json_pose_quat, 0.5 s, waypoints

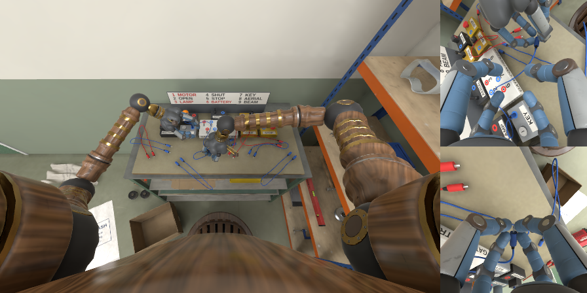R 516 42 111, 1 23 -97, -15 96 23, 17, tips 0 -18 177, 15 0 176, 2 19 177, -19 -2 177. L 611 152 216, 0 -71 -71, -100 0 0, 58, tips 0 39 179, 39 0 179, 0 -39 179, -39 0 179. Base. Head 0 60. Camera 104 3 919, 50 0 -87, 0 -100 0
{"right": {"position": [0.516, 0.042, 0.111], "rotation": [0.012, -0.073, 0.990, 0.118], "gripper": 0.017, "thumb": [0.000, -0.018, 0.177], "index": [0.015, 0.000, 0.176], "middle": [0.002, 0.019, 0.177], "ring": [-0.019, -0.002, 0.177]}, "left": {"position": [0.611, 0.152, 0.216], "rotation": [0.271, 0.653, -0.653, 0.271], "gripper": 0.058, "thumb": [0.000, 0.039, 0.179], "index": [0.039, 0.000, 0.179], "middle": [0.000, -0.039, 0.179], "ring": [-0.039, 0.000, 0.179]}, "base": [0.000, 0.000, 0.000], "head": [-0.001, 1.047]}

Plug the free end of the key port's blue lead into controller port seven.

{"right": {"position": [0.571, 0.058, 0.145], "rotation": [0.090, -0.280, 0.910, 0.292], "gripper": 0.000, "thumb": [0.000, -0.013, 0.174], "index": [0.008, 0.000, 0.172], "middle": [0.000, 0.009, 0.172], "ring": [-0.009, 0.000, 0.172]}, "left": {"index": [0.040, 0.000, 0.179], "middle": [0.000, -0.040, 0.179]}, "head": [0.001, 1.048]}
